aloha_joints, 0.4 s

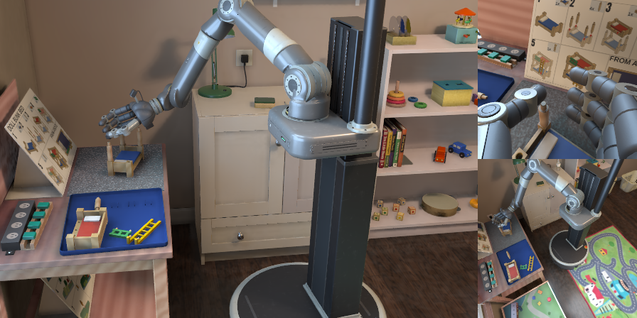R joints 67 57 22 101 88 51 -85, 661 -371 167, 92 14 -36, 16 -99 2, 29, tips 0 -28 176, 30 25 178, 0 24 178, -30 24 178. Torso joints 772. Base. Camera 735 1561 933, -25 -87 -42, -96 28 1
[1.178, 1.000, 0.386, 1.763, 1.528, 0.887, -1.476, 0.19, 0.000, -0.028, 0.176, 0.030, 0.025, 0.178, 0.000, 0.024, 0.178, -0.030, 0.024, 0.178, 0.772, 0.000, 0.000, 0.000]

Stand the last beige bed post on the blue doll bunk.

[0.946, 0.844, 0.260, 1.689, 1.109, 0.750, -1.112, 0.18, 0.000, -0.027, 0.176, 0.030, 0.024, 0.178, 0.000, 0.024, 0.178, -0.030, 0.024, 0.178, 0.773, 0.000, 0.000, 0.000]
